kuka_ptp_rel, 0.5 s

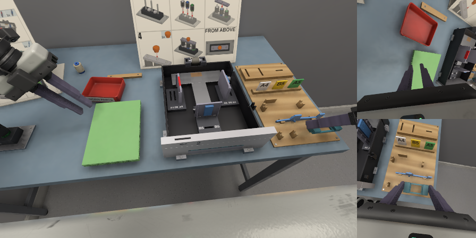R joints 75 114 -82 133 -98 58 20, 341 -453 63, 42 1 -91, 3 -100 0, 83. L joints 68 62 -60 102 -78 86 58, 454 241 84, 1 -43 -90, 35 -84 40, 24. Torso joints 343. Base. Head -6 56. Camera 140 -7 444, 56 -5 -83, -10 -100 0

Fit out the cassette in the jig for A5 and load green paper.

R: PTP_REL {A1 1.44, A2 -21.47, A3 12.71, A4 -2.96, A5 -1.79, A6 16.99, A7 16.66}
R: GRIP(72.8)
L: PTP_REL {A1 -0.01, A2 0.05, A3 0.01, A4 0.06, A5 0.02, A6 -0.02, A7 0.01}
